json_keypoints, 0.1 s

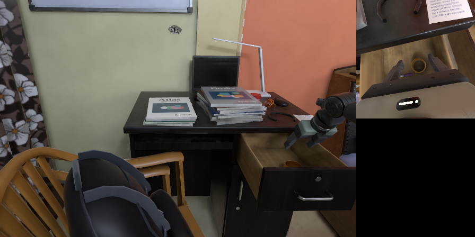R 800 144 134, 56 1 -83, 1 -100 0, 80. Camera 61 640 545, 93 -3 -38, -3 -100 1
{"arm": {"points": [732.1, 142.6, 233.2, 799.1, 193.4, 134.1, 799.9, 93.6, 133.8]}}

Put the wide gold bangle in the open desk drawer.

{"arm": {"points": [732.1, 142.6, 260.8, 799.0, 193.4, 161.7, 799.8, 93.6, 161.3]}}
